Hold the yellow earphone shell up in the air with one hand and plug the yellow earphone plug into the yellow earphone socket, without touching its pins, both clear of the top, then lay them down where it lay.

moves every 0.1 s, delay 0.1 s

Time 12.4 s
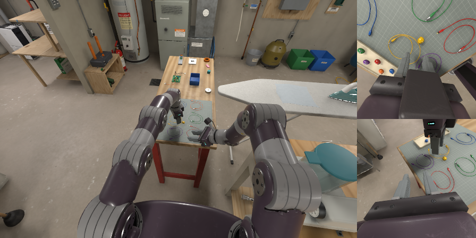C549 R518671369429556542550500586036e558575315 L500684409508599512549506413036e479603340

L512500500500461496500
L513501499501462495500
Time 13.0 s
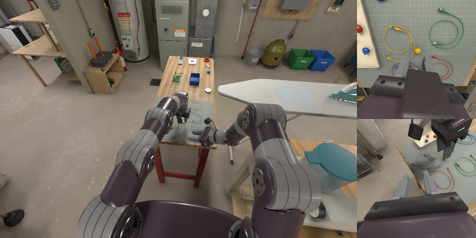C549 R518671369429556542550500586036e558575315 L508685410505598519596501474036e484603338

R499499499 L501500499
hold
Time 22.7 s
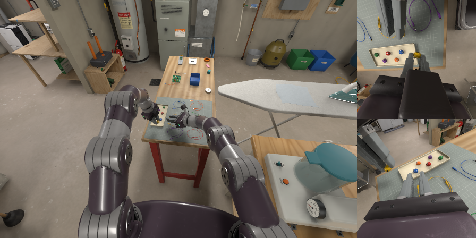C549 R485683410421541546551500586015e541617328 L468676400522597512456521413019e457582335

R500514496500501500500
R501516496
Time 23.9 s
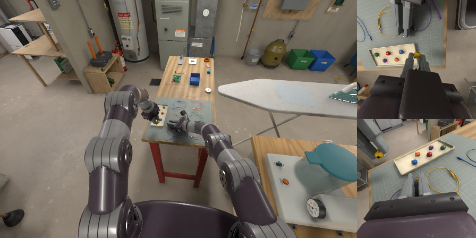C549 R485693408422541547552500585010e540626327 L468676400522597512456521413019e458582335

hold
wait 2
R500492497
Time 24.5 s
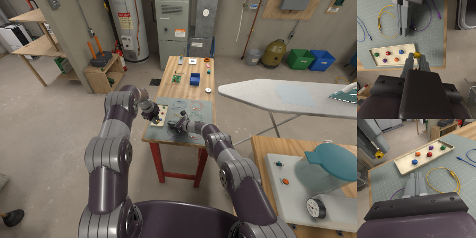C549 R485692408422541548552500585005e540625327 L468677400522597512456521413019e457582335

R497475485506497497500
R496475481508497496500
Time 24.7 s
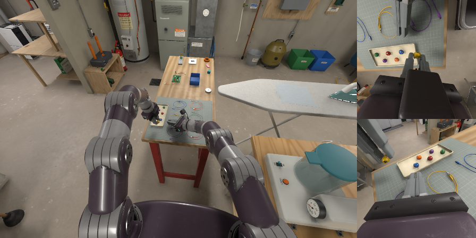C549 R485687407423541549552497585005e540618327 L468677400522597512456521413019e457582335

R495478479508497495500
R494481479508496495500
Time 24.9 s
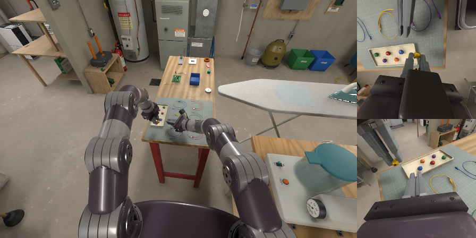C549 R484682403423540550550490586005e539610326 L468676400522597512456521413019e458582335

R493484481508496495500
R492488486507497496500
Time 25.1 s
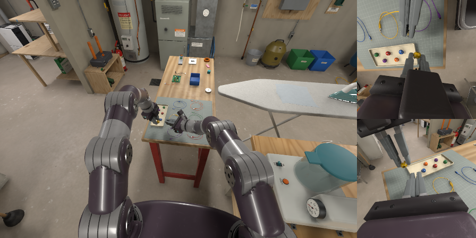C549 R483678399423540550548483586005e538603324 L468676400522597512456521413019e458583335

R491492491505497497500
R494495495
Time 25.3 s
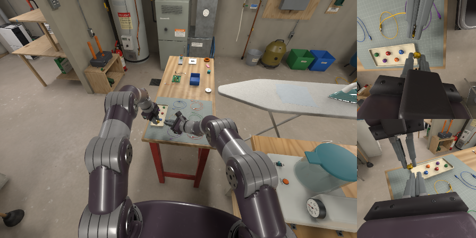C549 R481676396423540551545477586005e537600322 L468676400522597512456521413019e458583336

hold
hold
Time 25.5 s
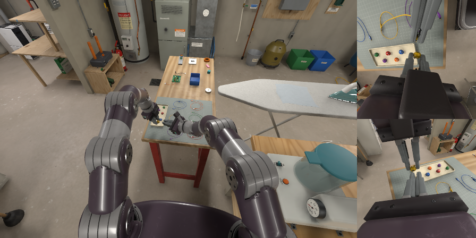C549 R480675395423540550543474586005e536599322 L468676400522597512456521413019e458583336

hold
hold
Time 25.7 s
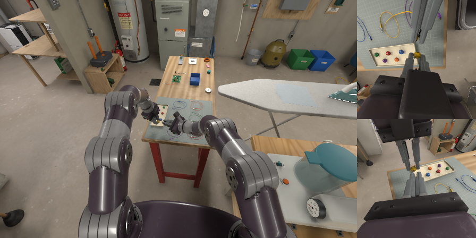C549 R479675395423540550543474586005e536599322 L468677400522597512456521413019e458582335

hold
hold
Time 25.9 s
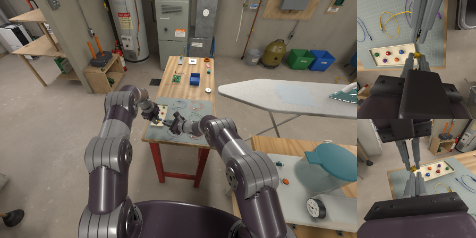C549 R479675395423540550543474586005e536599322 L468676400522597512456521413019e458582335

hold
R498499499
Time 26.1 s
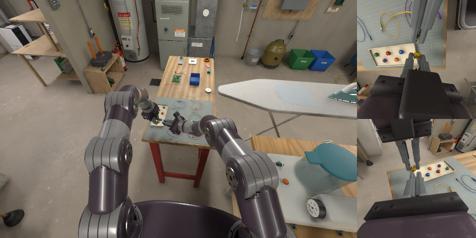C549 R479675395423540550543474586005e536599322 L468676400522597512456521413019e458582335

R494500499501501501500
R492500499
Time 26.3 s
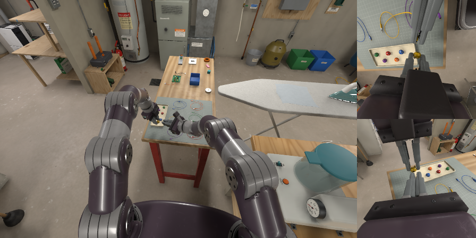C549 R479675395423539550543474586005e536599322 L468676400522597512456521413019e457582335

R492500498
R493499499
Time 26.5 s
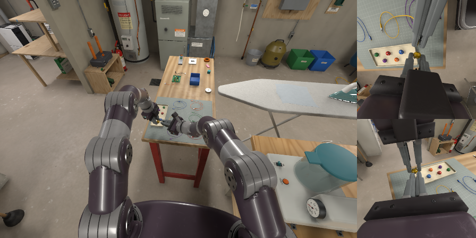C549 R477675395423539551544474586005e534600321 L468676400522597512456521413019e458582335

R494499499
R496499499
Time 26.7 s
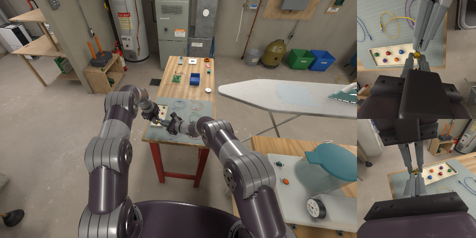C549 R475675395423539551544474586005e533600321 L468676400522597512456521413019e458582335

R499499499
hold
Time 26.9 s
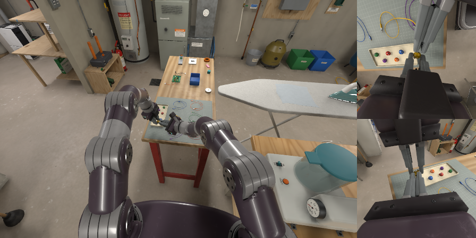C549 R474675395423539551544474586005e533600321 L468676400522597512456521413019e458582335

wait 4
R500499499
R499498500499500501500
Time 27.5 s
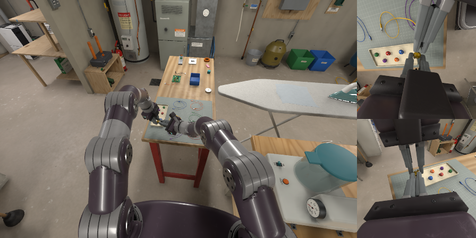C549 R474675395423539551544474586005e533600321 L468676400522597512456521413019e458582335

R499498500
R499499500
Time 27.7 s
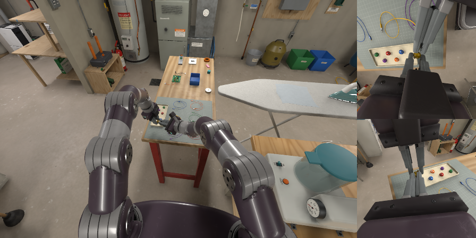C549 R474675395423539551544475586005e533601321 L468676400522597512456521413019e458582335

R498499500
R498498500
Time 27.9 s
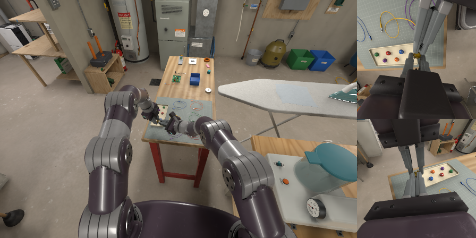C549 R473675395423539551544475586005e533601321 L468676401522597513456521413019e458582335

hold
L502499498
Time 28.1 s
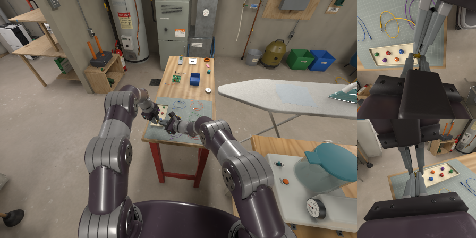C549 R473675396423539551544475586005e532601321 L468676401521597513456521413019e458582335

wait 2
R499498500
hold
R498498500
hold
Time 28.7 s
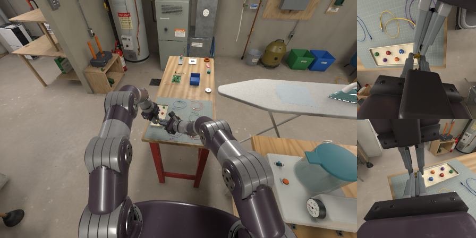C549 R473675396423539551544475586005e532601321 L468676401521597513456521413019e458582335

R497498500
R497498501
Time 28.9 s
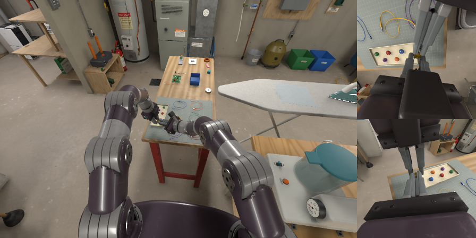C549 R473675396423539551544475586005e532601321 L468676401521597513456521413019e458582335

R497498501
R496498501
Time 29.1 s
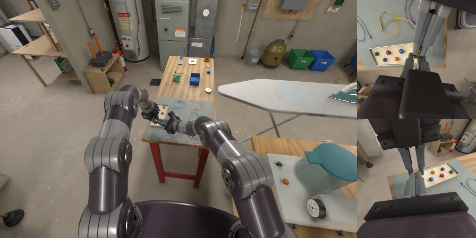C549 R472675396423539551544475586005e532601322 L468676401521597513456521413019e458582335

R495498501
R495498501
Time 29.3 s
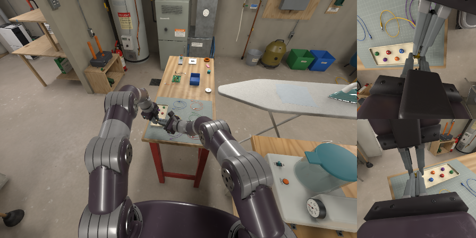C549 R472675396423539551544475586005e532601322 L468676401521597513456521413019e457582335

hold
hold
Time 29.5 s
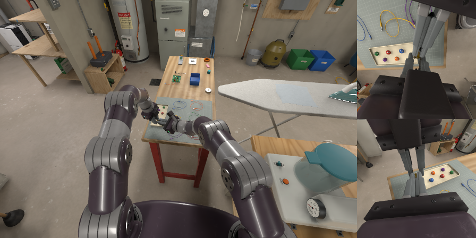C549 R472675396423539551544475586005e531601322 L468676401521597513456521413019e458582335

R500498499
R502498498
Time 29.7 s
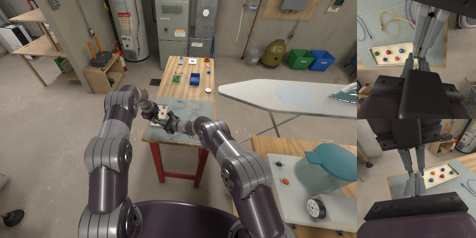C549 R472675396423539551544475586005e531602322 L468676401521597513456521413019e458582335

R503499498
R503499498
